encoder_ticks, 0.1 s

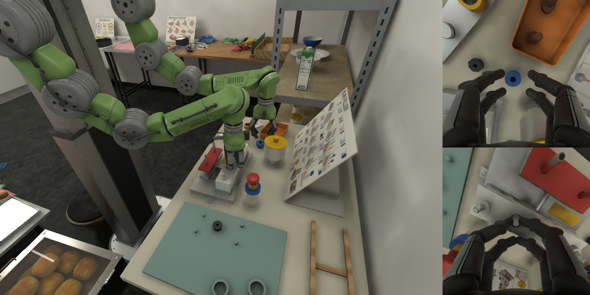R joints -28 16 15 77 127 139 35, 494 23 96, 0 0 -100, -50 87 0, 7, tips 18 -11 146, 18 12 146, -18 6 143, -18 -6 143. L joints 10 8 34 58 137 124 -43, 545 277 68, 0 0 -100, 99 16 0, 37, tips 18 26 146, 18 -27 147, -18 -26 146, -18 26 146. Torso joints 787. Camera 682 -530 633, -31 72 -62, 93 35 -5
1728,2235,2219,2922,3492,3626,2447,7,18,-11,146,18,12,146,-18,6,143,-18,-6,143,2157,2139,2431,2709,3604,3455,1557,37,18,26,146,18,-27,147,-18,-26,146,-18,26,146,787

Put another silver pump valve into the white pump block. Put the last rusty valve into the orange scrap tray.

1728,2235,2219,2922,3492,3626,2447,0,18,0,141,18,-3,140,-18,-2,140,-18,2,140,2143,2123,2439,2710,3609,3449,1478,37,18,26,146,18,-27,147,-18,-26,146,-18,26,146,787
